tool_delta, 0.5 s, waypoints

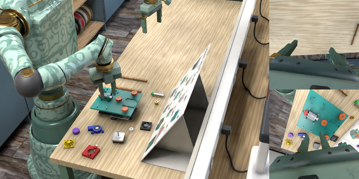R -161 926 1178, 0 100 0, 93 0 36, 35. L 26 904 1659, 1 100 0, -60 0 -80, 110. Base. Camera 1055, -4 61 79, 100 6 0

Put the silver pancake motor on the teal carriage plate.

R466496515500500572505 L500500500 B500500500
